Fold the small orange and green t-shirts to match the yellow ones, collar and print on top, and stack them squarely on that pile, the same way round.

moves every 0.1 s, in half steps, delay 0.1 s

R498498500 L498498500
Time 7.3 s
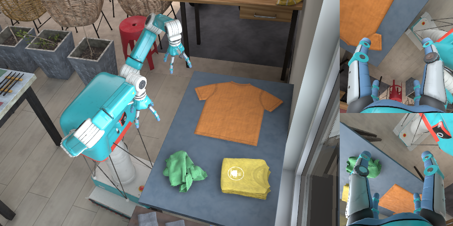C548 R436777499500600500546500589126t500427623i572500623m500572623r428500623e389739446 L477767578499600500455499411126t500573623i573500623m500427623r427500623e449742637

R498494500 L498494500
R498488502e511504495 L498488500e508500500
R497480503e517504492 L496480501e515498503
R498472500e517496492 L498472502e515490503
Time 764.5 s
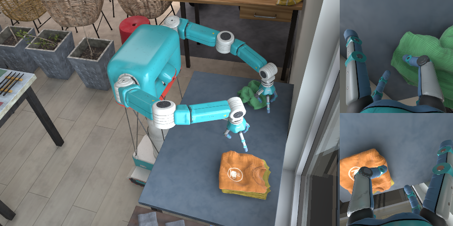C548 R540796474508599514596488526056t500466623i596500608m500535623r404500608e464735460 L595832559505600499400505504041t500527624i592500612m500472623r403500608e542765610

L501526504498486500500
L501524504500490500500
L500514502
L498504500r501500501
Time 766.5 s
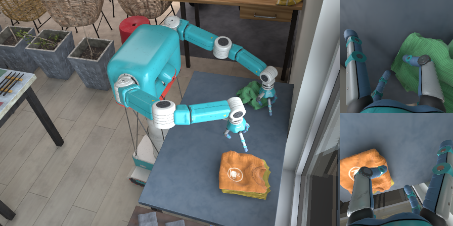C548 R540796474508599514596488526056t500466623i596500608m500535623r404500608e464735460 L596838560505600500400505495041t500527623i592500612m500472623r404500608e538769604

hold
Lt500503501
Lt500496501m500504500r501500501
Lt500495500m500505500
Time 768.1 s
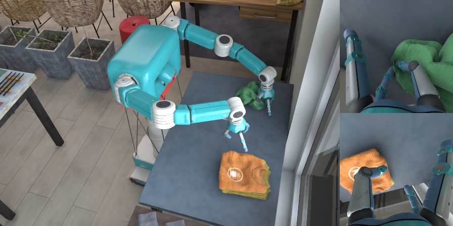C548 R540796474508599514596488526056t500466623i596500608m500535623r404500608e464735460 L595838559505600500400505495004t500507623i592500612m500490624r403500608e540769608

Lt500501500m500507499
L500506502m500508500
Lm500510500
L498506500m500510499
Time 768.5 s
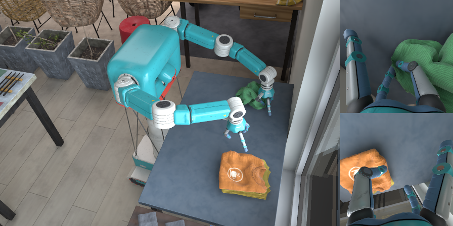C548 R540796474508599514596488526056t500466623i596500608m500535623r404500608e464735460 L595838559505600500400505495002t500508623i592500612m500492626r404500608e540769608

Lt500487493i503500498m500521484r501500501
Lt500475483i501500500m500535465r504500503
Lt500468473i497500502m500541448r506500505
Lt500471475i494500504m500542451
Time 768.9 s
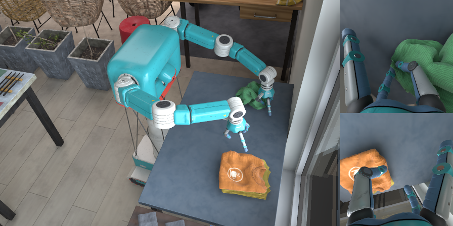C548 R540796474508599514596488526056t500466623i596500608m500535623r404500608e464735460 L595838559505600500400505495000t500506622i593500611m500493626r404500609e540769608

Li494500504
Li497500502r505500504
Lr505500504
hold
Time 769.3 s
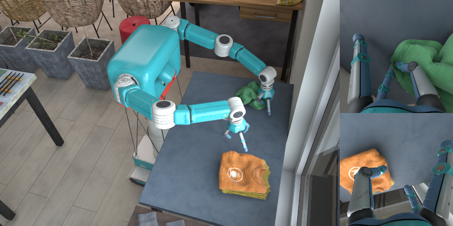C548 R540796474508599514596488526056t500466623i596500608m500535623r404500608e464735460 L595838559505600500400505495000t500506622i583500619m500493625r406500610e540769608

Li502500499r505500504
hold
hold
Lr505500504
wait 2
L498500500r505500504
R499496502 L498492500
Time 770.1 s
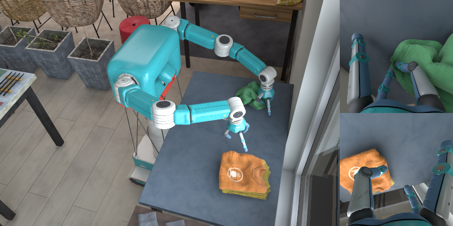C548 R540796474508599514596488526056t500466623i596500608m500535623r404500608e464735460 L595838559505600500400505495000t500506622i585500618m500493625r406500611e540769607

L498480500496498499500r505500504
R497494503 L496466501r505500504
R495492505 L497456503497498497500r505500504
R493492506 L494450501497498497500r505500504
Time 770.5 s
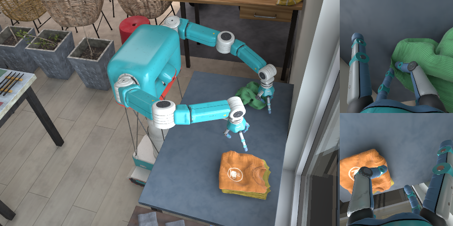C548 R540795475508599514596488526056t500466623i596500608m500535623r404500608e464735460 L595833559506600499400506494000t500505622i585500618m500493625r410500614e543766612

R491492506 L492442502497498497500r505500504
R490490509 L490434501495498497500
R486490512501498496500 L488428501495498495500r502500501
R483488515502494491500 L486422503492498492500
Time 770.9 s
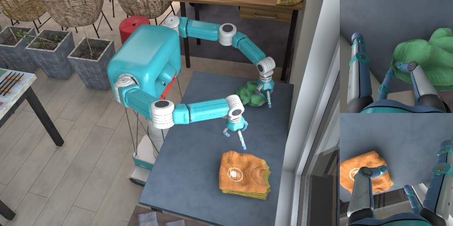C548 R538794476508599514596488527056t500466623i596500608m500535623r404500608e463734459 L593821559509600496401508492000t500505621i585500618m500493625r415500618e547759619

R478486518503490489500 L482420503489500490500r501500500
R472486521505488486500 L476420502489500488500r503500502
R467488523504488484500 L472422503489500488500r504500502
R463486526506488484500 L469422502487498489500r504500502
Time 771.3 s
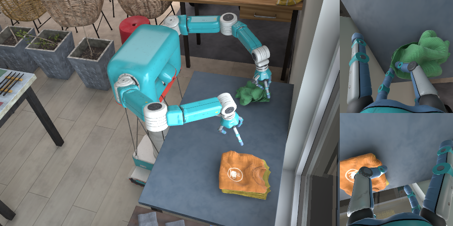C548 R534792480516597517592479533056t500466623i596500608m500535623r404500608e457732455 L589804559517598489402516491000t500505621i585500618m500493625r417500619e549750629

R460486529507488486500 L468424502487498489500r502500501
R458486529505488486500e454490481 L466424503487500489500r502500501
R460486529504488484500e454490483 L466424503489500488500r502500501
R460486529504488484500e454496483 L464424503489500488500
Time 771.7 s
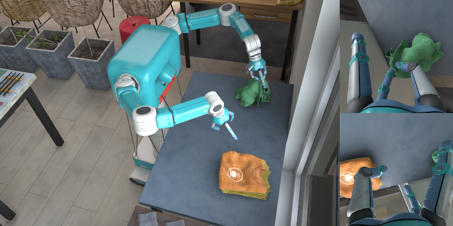C548 R526789486525594523586467540056t500466623i596500608m500535623r404500608e446731450 L583788559526595480404524488000t500505621i585500618m500493625r421500620e550741638

R462488528504488484500e457500484 L463424501489500488500
R466490527505486486500e462500487 L465424501489500488500r502500501
R472490526507488486500e466500490 L467424500487498489500
R475492525507492486500 L469424500487498489500
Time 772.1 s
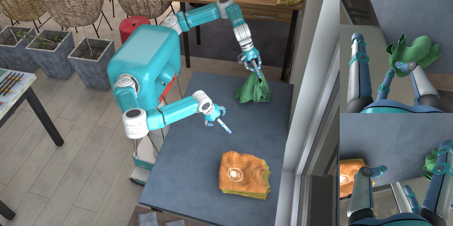C548 R519787492533590528577457546056t500466623i596500608m500535623r404500608e437730447 L576772559534590472406531486000t500505621i585500618m500493625r423500621e548733644

R479492522507494488500 L469424500489498488500
R481494521508494490500 L468424498489498488500
R481496521508496490500 L468424498489498488500
R481494521508496490500 L468424498489498488500
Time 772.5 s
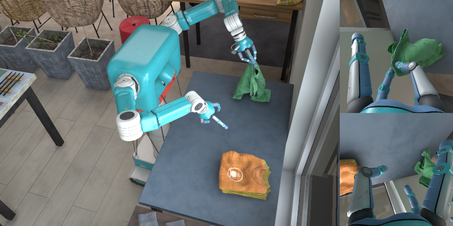C548 R515786497540585535571447547056t500466623i596500608m500535623r404500608e431731445 L570756558542583465409538481000t500505621i585500618m500493625r423500622e546726648

R483492523508496490500 L468424498489498488500
R483494523507496488500 L468424496487498489500
R485496522507496488500 L470424495487498489500
R485494522508496490500 L470424495489498488500
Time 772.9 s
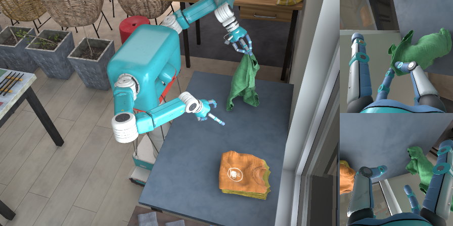C548 R512785502546579541565439546056t500466623i596500608m500535623r404500608e427731444 L564740557550576458413543476000t500505621i585500618m500493625r423500622e543719649

R487494520508496490500 L468424496489498488500
R487496520510496489500 L467424494487498489500
R488496519508496490500 L470428495489498488500
R490496519508498490500 L472432495489498488500
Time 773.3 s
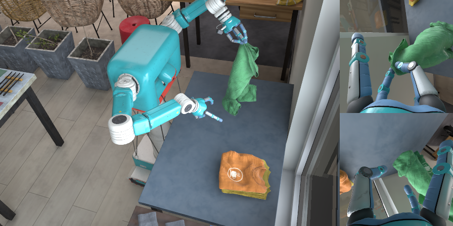C548 R509785507550573547558432544056t500466623i596500608m500535623r404500608e423733443 L557724556556567452417548470000t500505621i585500618m500493625r423500622e539712648

R492496518506498492500 L474438494489498490500
R494498516506498492500 L476444496492498492500e482472494
R497498511504498493500 L481452497494498493500e483476496
R496498509503498495500 L483460496494498493500
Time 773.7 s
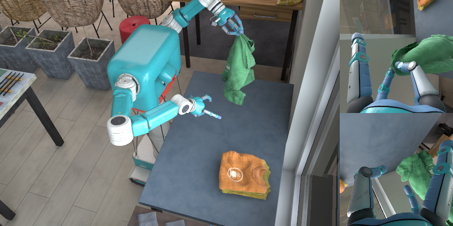C548 R508784510554567551553426541056t500466623i596500608m500535623r404500608e422734443 L553712555562560449421551466000t500505621i585500618m500493625r423500622e536707647

R498498509503498495500 L487470497495500495500
R500496506 L489474499495500495500
R499498504501498498500 L494482500
hold
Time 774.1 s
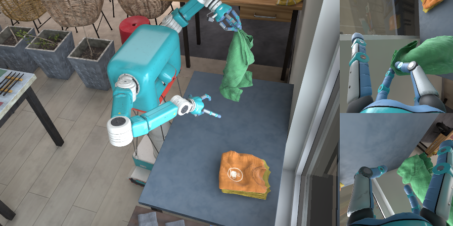C548 R508784512555565552551424541056t500466623i596500608m500535623r404500608e421735443 L550706554564556447424553463000t500505621i585500618m500493625r423500622e534704646

R498498500
hold
Lt500473477
hold
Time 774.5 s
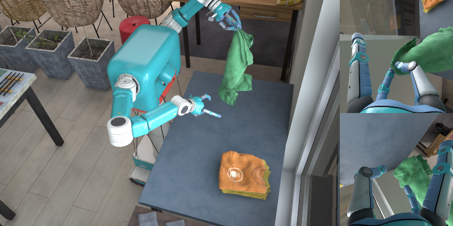C548 R508784512555564553550424541056t500466623i596500608m500535623r404500608e421735443 L550705554564556447424553463000t500505621i585500618m500493625r423500622e533703646

hold
hold
hold
hold
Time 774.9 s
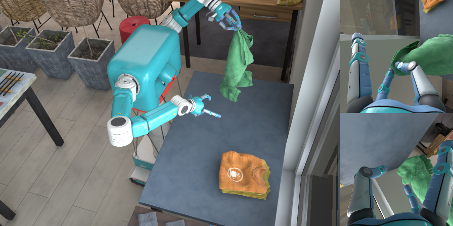C548 R508784512555564553550424541056t500466623i596500608m500535623r404500608e421735443 L550705554564556447424553463000t500505621i585500618m500493625r423500622e533703646

hold
hold
hold
E500491
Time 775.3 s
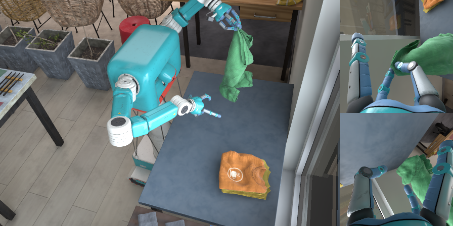C548 R508784512555564553550424541056t500466623i596500608m500535623r404500608e421735443 L550705554564556447424553463000t500505621i585500618m500493625r423500622e533703646

E500467
E500434
E500401
E500378
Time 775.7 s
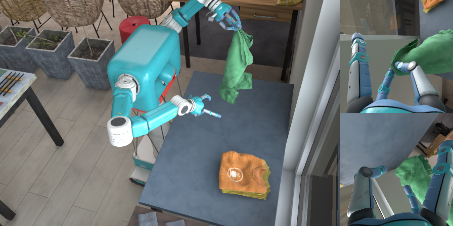C548 R508784512555564553550424541056t500466623i596500608m500535623r404500608e421735443 L550705554564556447424553463000t500505621i585500618m500493625r423500622e533703646

E500371
E500381
E500407
E500443
